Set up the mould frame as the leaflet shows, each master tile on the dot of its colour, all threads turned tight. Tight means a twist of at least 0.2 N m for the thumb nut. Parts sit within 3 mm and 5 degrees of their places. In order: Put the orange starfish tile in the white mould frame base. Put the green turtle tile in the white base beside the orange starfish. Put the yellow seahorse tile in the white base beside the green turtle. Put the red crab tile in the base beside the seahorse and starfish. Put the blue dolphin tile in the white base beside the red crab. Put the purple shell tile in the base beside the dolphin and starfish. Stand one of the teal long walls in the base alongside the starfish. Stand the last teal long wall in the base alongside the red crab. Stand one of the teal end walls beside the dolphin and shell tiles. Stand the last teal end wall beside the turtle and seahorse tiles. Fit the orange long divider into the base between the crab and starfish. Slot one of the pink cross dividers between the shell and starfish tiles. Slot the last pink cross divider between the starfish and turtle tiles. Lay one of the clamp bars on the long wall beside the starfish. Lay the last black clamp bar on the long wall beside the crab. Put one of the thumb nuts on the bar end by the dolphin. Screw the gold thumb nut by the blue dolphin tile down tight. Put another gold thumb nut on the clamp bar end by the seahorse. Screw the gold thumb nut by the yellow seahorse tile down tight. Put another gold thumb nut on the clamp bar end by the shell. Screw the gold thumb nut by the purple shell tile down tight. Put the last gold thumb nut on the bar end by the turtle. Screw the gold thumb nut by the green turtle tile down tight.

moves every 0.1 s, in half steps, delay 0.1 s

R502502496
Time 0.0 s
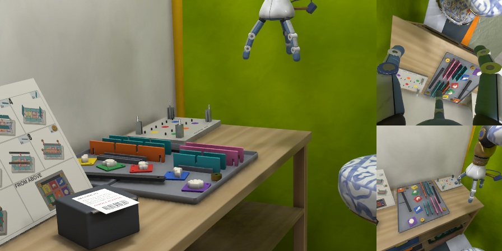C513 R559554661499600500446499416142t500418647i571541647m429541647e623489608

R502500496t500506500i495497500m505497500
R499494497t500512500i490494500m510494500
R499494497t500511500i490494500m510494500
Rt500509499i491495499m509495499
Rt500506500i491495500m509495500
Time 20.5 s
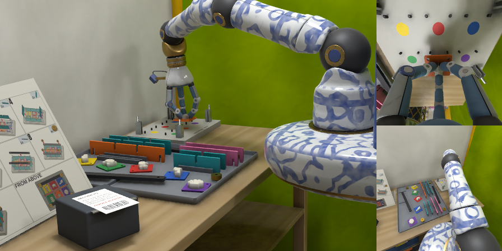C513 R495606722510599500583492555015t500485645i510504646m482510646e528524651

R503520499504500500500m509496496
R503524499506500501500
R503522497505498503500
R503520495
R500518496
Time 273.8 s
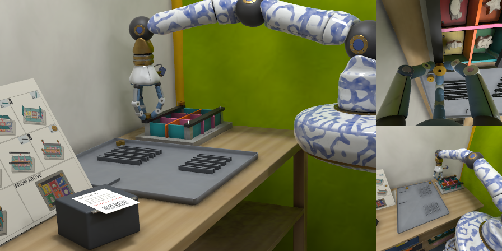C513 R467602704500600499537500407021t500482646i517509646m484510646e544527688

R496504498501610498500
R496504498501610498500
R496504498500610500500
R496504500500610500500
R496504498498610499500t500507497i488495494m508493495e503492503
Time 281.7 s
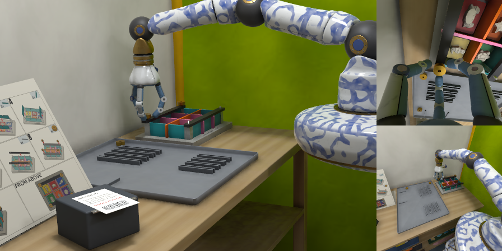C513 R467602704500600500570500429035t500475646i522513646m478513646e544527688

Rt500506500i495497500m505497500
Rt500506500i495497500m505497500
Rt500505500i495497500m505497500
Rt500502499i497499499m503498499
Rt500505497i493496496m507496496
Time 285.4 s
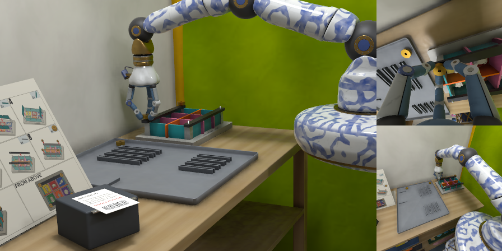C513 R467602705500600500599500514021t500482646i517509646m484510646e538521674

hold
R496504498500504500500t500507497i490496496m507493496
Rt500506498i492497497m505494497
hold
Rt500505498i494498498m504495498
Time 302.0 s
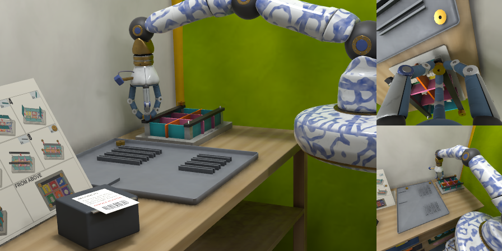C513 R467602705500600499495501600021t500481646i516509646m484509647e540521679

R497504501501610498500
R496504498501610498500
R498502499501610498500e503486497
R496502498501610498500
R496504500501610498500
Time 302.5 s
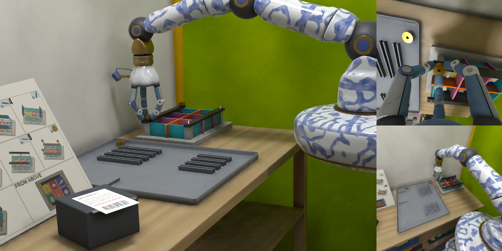C513 R467602705500600500581500559021t500481646i516509647m483509647e539521676

R496504498501604498500
R496504498500566500500
R496504498500526500500
hold
hold
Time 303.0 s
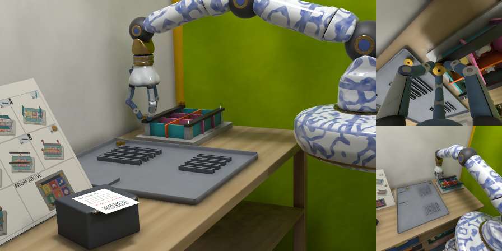C513 R467602705500600500600500494021t500481646i516510647m483509647e538520673

Rt500507497i491497496m508494496
Rt500502499i497499499m503498499
Rt500499500i501500500m499500500
Rt500499500i501501500m499501500
Rt500498500i501501500m498501500
Rt500498500i501501500m498501500
Rt500494500i505504500m495503500
Rt500496500i506504500
Rt500497500i506503499
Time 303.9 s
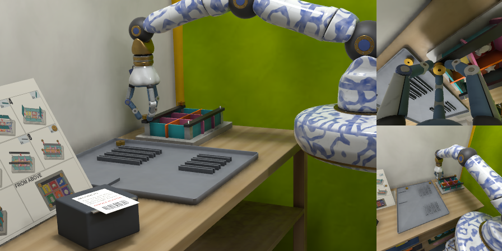C513 R467602705500600500600500494029t500477647i519511647m480511647e538520673

Ri504502499m499501499
R497502501500494500500i501500500
R497502501500456500500i499499500
R496502500500414500500
R496504500500390500500
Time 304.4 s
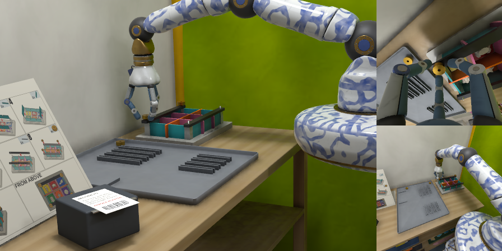C513 R467602705500600499600500506037t500474647i524514646m477513646e538520674

R496504500499386502500
R496504500499386502500
R496502500499386502500e515494525
R496504500500388500500
R497504501500386500500
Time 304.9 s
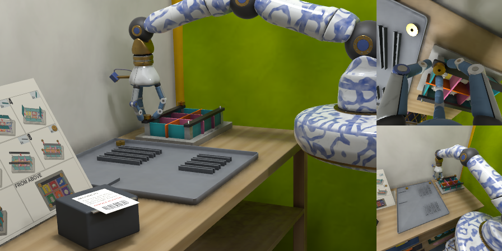C513 R467602705500600499548500587036t500474647i523513646m477513646e540521677

R497504501499386502500
R497502501499386502500
R496502500500384500500
R496504500500386500500
R496504500500388500500
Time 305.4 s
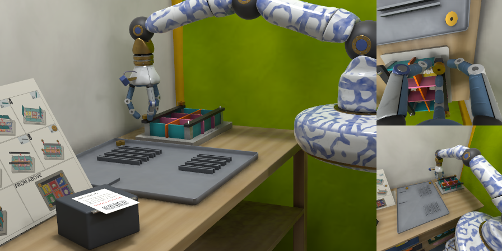C513 R467602705500600500450500586036t500474647i523513646m477513646e541522680

R496502498499386502500
R496504498499386502500e512500526
R496504500500386500500
R496504500500386500500
R496502500500386500500
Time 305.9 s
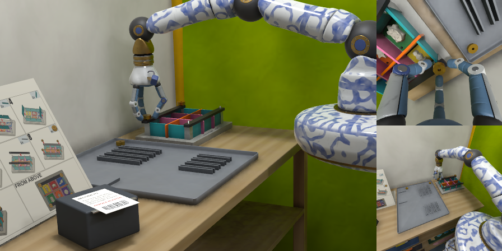C513 R467602705500600500400500502036t500474647i523513646m477513646e542524684

R497502501500388500500
R497504501500388500500
R496504498500386500500
R496504498499386502500
R496504500499386502500e514502522
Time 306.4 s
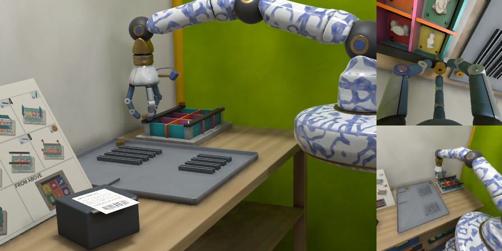C513 R467602705500600500446500416036t500474647i523513646m477513646e543525686

R496504500500388500500
R496504500500386500500
R496504498500394500500
R497502501502432501500
hold
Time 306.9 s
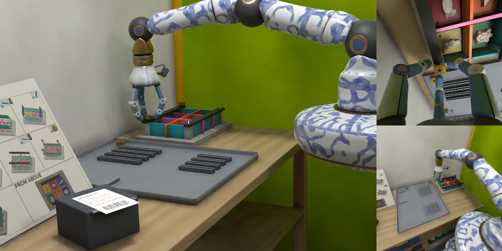C513 R467602704500600499542499409036t500474647i523513646m477513646e544527688

R496502500500496500500
hold
hold
Rt500503500i498499500m502499500
Rt500505500i496498500m504498500
Rt500505500
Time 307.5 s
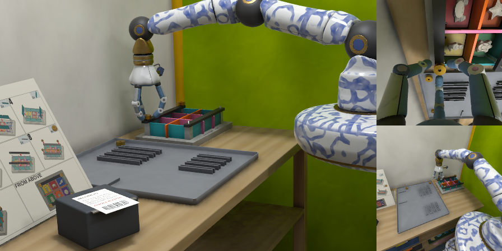C513 R467602705500600500553500415035t500475647i523513646m478513646e544527688

Rt500505500i496498500m504498500
Rt500505500i496498500m504498500
Rt500505500m504497500
Rt500500499i496498500m499500500
Rt500503498i497498498m504498498
Rt500506497i493496497m508495496
Rt500507497m509495496
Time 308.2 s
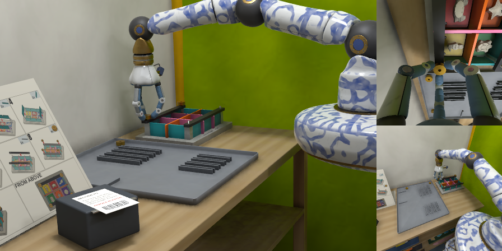C513 R467602705500600500552500415024t500482646i517510646m482511647e544527688

R496504498500506500500t500506498
R496504498500542500500i494496497
R496504500500580500500i493497497
R496504500501602498500m507495497e505492503
R496504500501606498500t500507497i491498496m507493496
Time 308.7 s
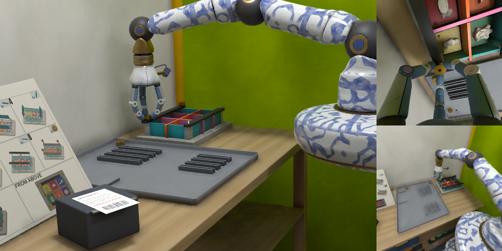C513 R467602705500600500517500402022t500483646i518509646m484511646e544526688

R496504500500604500500i489497495m508492496
R496504498500604500500t500508496i488496494m508492495
R496504500498606499500
R496502500499606497500i488497495
R496502500501606498500t500508497m507492496
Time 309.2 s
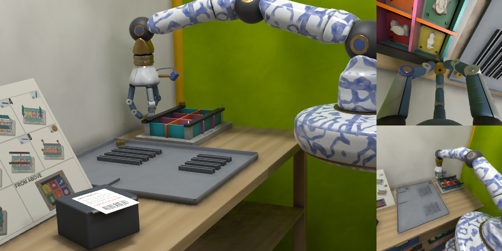C513 R467603705500600499430500429021t500483646i518509646m485511646e543525686

R496502500501604498500
R496502500500606500500
R494504499500604500500
R496502500500604500500e505488503
R495502502501604498500
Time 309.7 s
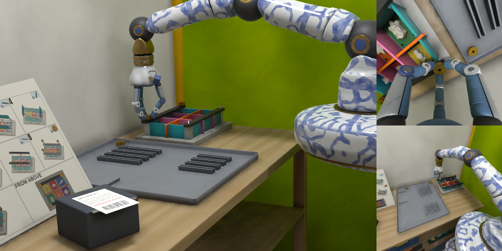C513 R467602705500600499401500514021t500482647i518508646m484510646e542523683

R495504502501606498500
R496504500500600500500
R496502500500564500500
R495502502500526500500
Ri488499495m506492496
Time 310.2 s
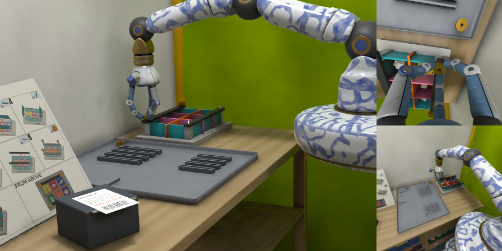C513 R467602705500600499437501578021t500482647i517508646m484510646e541522681

hold
R495504502500502500500t500512494i487498494m508490495
R495504502500518500500t500513494i485496494m510489494
R495504502501536498500t500514493i485495493
R495502502503546499500
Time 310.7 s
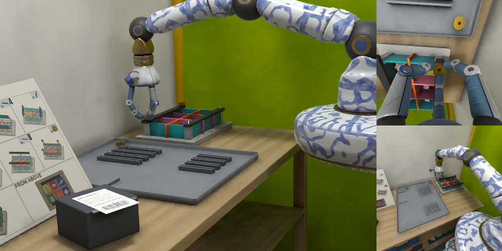C513 R467602705500600499445501583021t500482647i517509645m484509646e541522681

R495502502502548501500
R495502502500548500500
R495504502500548500500
R495504502501548498500
R497502501501546498500
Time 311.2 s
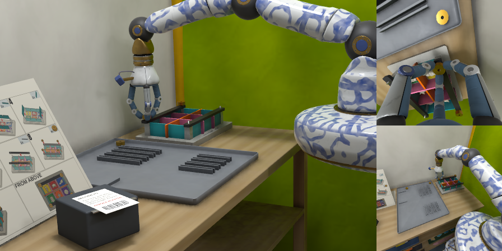C513 R467602705500600499484501599021t500482646i516508645m484510646e540522679

R495504502500548500500i485497494m510488493
R497504503500548500500
R497502503500548500500
R495504502501548498500m509486493
R496504500501548498500
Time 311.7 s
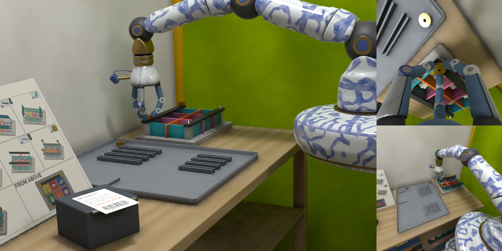C513 R467602705500600499526501597021t500482646i517507646m484511646e540521678

R497504503501548498500e506492505
R497504503500550500500t501513494i484499494m509484493
R497504501500548500500t501513494i484501494m510483492
R498504499501548498500t501513494i485503494m510482492
R499504502501546498500t501513494i483504494m513487492
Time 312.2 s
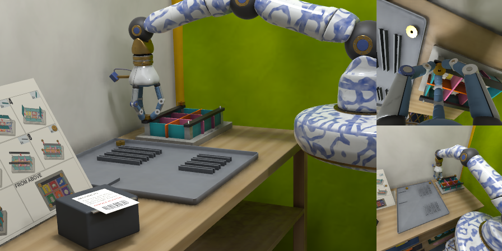C513 R467602705500600499563501577020t500483646i517504645m482508646e539521677

R499504502501530498500
Rt501511495i481504493m515496494
hold
hold
R500504504500520500500t501511494i478504491m517494491
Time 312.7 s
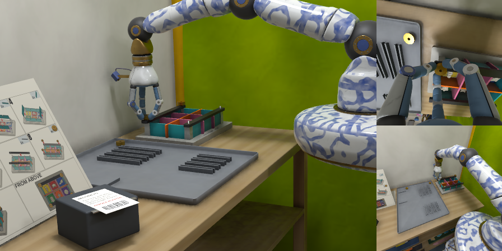C513 R466602704500600499576500565019t500485646i518505646m481505646e539521676

R500504504501540498500t501511494i477504491
R502504505501548498500m518493491
R500504504501548498500t501512494i478500490m517493491
R501504503501548498500
R501504503501550498500
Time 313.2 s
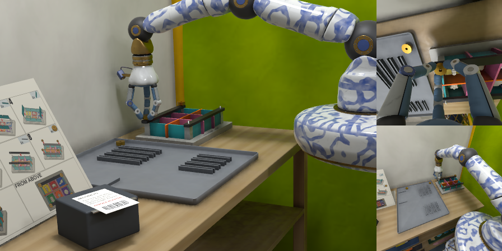C513 R466602705500600499593500536020t500485645i518507646m482507646e539521675

R501504503501550498500t501511494m518492490
R499504502501546498500
R501504503500530500500i480496490m517491491
hold
hold
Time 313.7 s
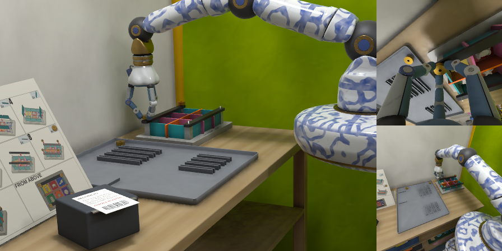C513 R467602705499600500600501502021t500484646i517510646m483510646e538520673

R500504500
Rt500509496i484498494m512492494
Rt500503499i494500498m504497498
Rt500499500i500501500m499500500
Rt500499500i501501500m499501500
Rt500499500i501502500m499501500
R498504499501500498500t500499500i502502500m498501500
Rt500495499i504503500m496502500
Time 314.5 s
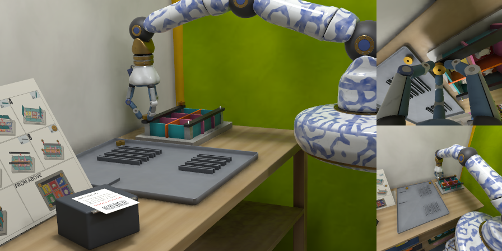C513 R467602705499600500600501501025t500481646i518510646m481511646e538520673

R496504500t500494499i503502500m497502500
Rt500494500
Rt500497501
R496500498
R496486498
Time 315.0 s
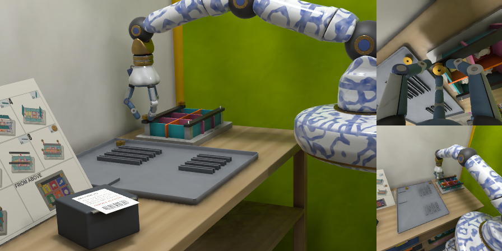C513 R467602705500600500600500501035t500474646i522512646m478513646e538520673

R496472498t500501500i501501501
R500464491500494500500
R504468482498482499500
R505480474499460497500
R504494471499440497500e516470503
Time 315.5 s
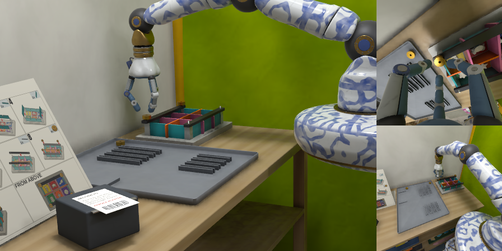C513 R468595703500600500600500507036t500474647i523513647m478513647e540515672

R495500469501418498500e513482506
R486502474501404498500e504496506
R476504476501396498500
R471504482501396498500
R467504485501396498500
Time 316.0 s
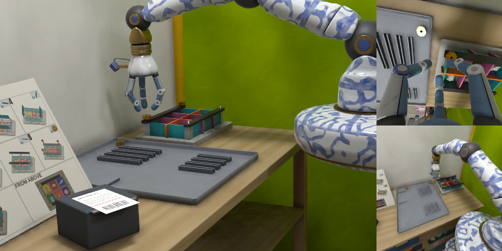C513 R466594696502600501569498572036t500474647i523513647m478513647e540514672

R466504489501396498500
R465504490503394499500
R466504493503394499500
R467506491502394501500
R467512491502396501500
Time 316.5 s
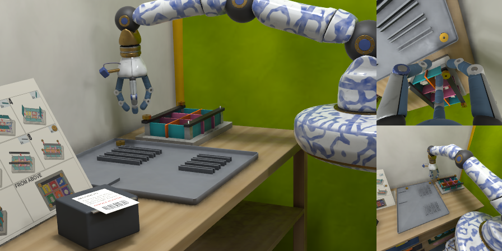C513 R459594693501600505481496598036t500474647i523513647m478513647e535524670

R466516493503396503500
R467520496503396503500
R469524495503396503500
R473528496501402503500
R478534496501416503500
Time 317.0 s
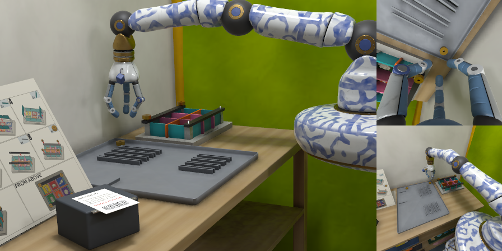C513 R452597691494600505410493543036t500474647i523513647m478513647e533532668

R481540498502436501500
R485538500502464501500
R489536499500486500500
R491526500
R493516501500500500500
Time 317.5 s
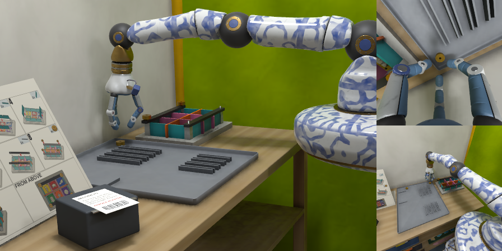C513 R449606690492600502400492496036t500474647i523513647m478513647e531540668

R491510500
hold
hold
hold
hold
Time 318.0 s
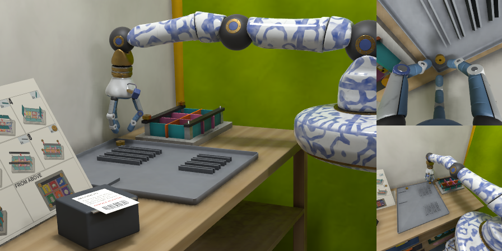C513 R449607690492600502400492496036t500474647i523513647m478513647e531541667

hold
R491516500500498500500i499499500
R487530499t500504499i495497498m504497499
R486540498500498500500t500502500i498499500m501499500
R486542498502498501500t500503499i496498499m504498499
R489536499t500499501i501501501m499500501
R491530500
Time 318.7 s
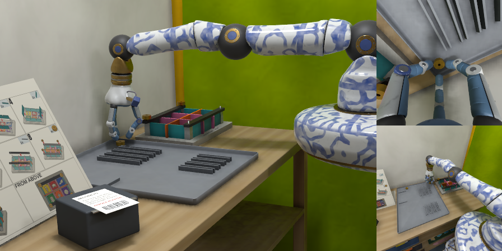C513 R448614690491600502401491494030t500477646i520511646m480512646e530547666

R491520500
R490512502
R491508500
hold
hold
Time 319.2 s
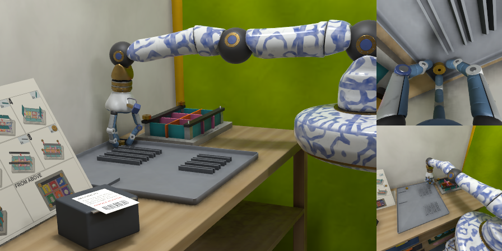C513 R448617689491600503401491494032t500476647i521512647m479512647e530549665

Rt500503500i497498500m503498500
Rt500506500i495497500m505497500
Rm505497500
R490506502t500505500i495497500m506497500
Rt500502499i496498498m504498498
Rt500505498i492495496m508496496
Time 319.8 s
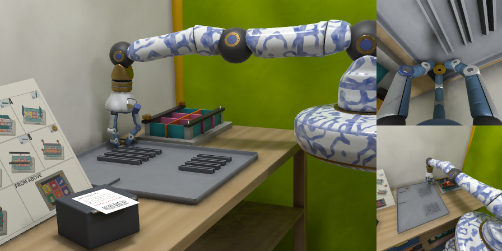C513 R448618689491600503401491494023t500481647i517510648m482510648e530549665

Rt500508495i488493493m512493493
Rt500509496
R491502500
R491488500
R493468501
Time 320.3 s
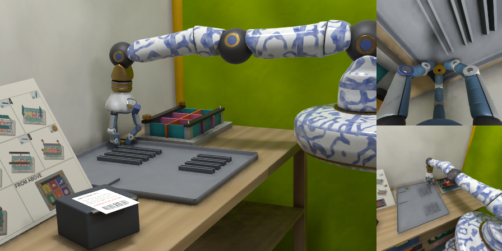C513 R448618689491600503401491494021t500481646i516509646m483509647e530549665

R498438504500496500500
R505414509500488500500
R526408521498472499500e543386555
R551420532498452499500e564376576
R579444549500430500500
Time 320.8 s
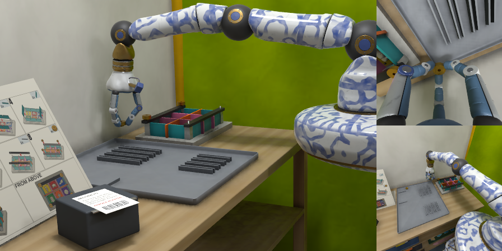C513 R451601691491600502402491485021t500481646i516509646m483509647e534531671

R600474561500416500500
R607492565500410500500
R610500568498408499500
R611502569499408497500
R610504568499408497500
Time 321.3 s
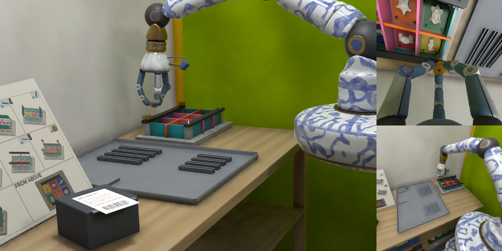C513 R476593706491599495436491424021t500481646i516509646m483508647e556508692

R610504568501408498500i490493495m512495494
R611504569500410500500e597492558
R611504569500414500500
R606506566499424497500
R595508557499446497500
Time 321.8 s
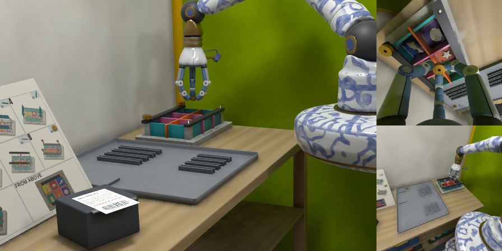C513 R505593724497599491510491401021t500481646i517509646m484509646e579504706

R576514546501470498500
R551518532501486498500
R527522517
R508520506
R502514501
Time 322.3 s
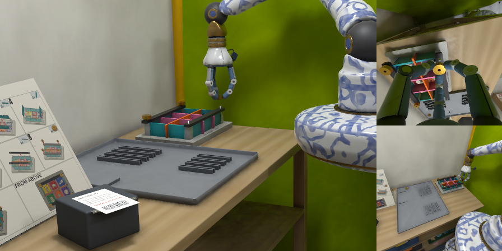C513 R523596735500599490537491408021t500481646i517509647m484509646e591504711

R498508499t500509496i489494495m510494495
hold
hold
hold
hold
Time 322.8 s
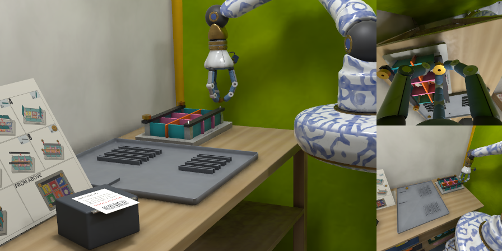C513 R524598735501599490537490407021t500481646i516509647m484509646e591505711

R495510496
R496518494
R496520494
R496518498
R496516498
R496514498
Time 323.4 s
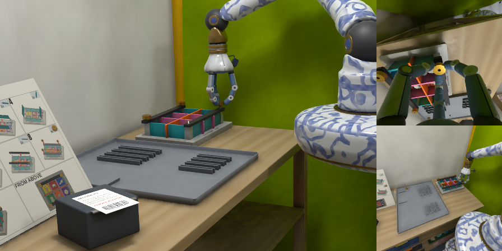C513 R524601734501600490537491407021t500481646i516509647m484509646e591506712

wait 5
R496506498t500504498i494496497m505497497
Rt500499500i499500500m501500500
Ri501500500m499500500
Rt500498500i501501500m499501500
Rt500498500i502501500m498501500
Rt500497500i502501500m497501500
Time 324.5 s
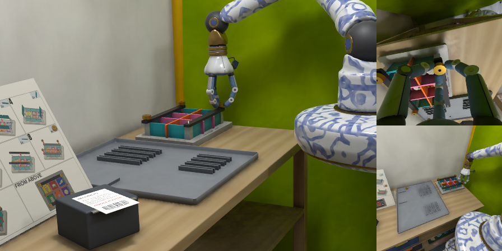C513 R524602734501600490537491407025t500480646i518511647m482509647e591506712

Rt500495500i504503499m495503500
Ri503502499
hold
hold
R498502499506500501500m500501500
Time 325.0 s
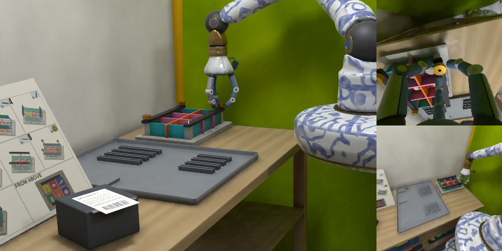C513 R524602734501599490537490407035t500474646i522513646m478512647e591507712

R499502497515500500500
R500502496517500501500
R497502497511500501500
hold
hold
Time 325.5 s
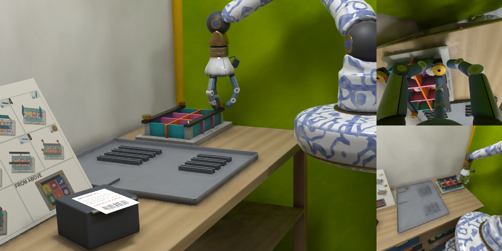C513 R524602734500600499537499407036t500474646i522513646m478513647e591502709

hold
Rt500502500i499499500m502499500
Rt500504500i497498500m504497500
hold
Rt500504500i497498500m504497500
Rt500504500i496498500m505498500
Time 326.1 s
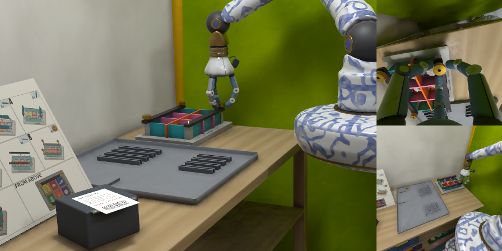C513 R524602734500600499537499407028t500478646i520512646m481511647e590502709

Rt500504500m505498500
Rt500499500i496498500m505498500
Rt500501499i498499499m503498498
Rt500505498i494496497m507496496
Rt500509497i490494495m510494494
R498502499500506500500t500509497i490494495m511494494
R498502499501544498500
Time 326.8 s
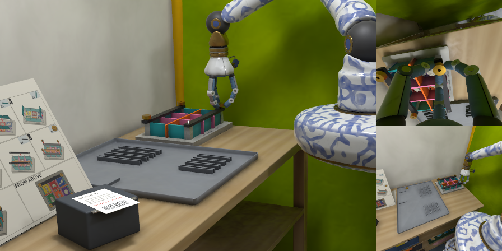C513 R524602734500600499536499407021t500481646i517510646m484509646e590502709

R498504499501584498500e494486489
R496504498500606500500
R498502499500610500500m510493495
R497504497500610500500
R497504497501610498500
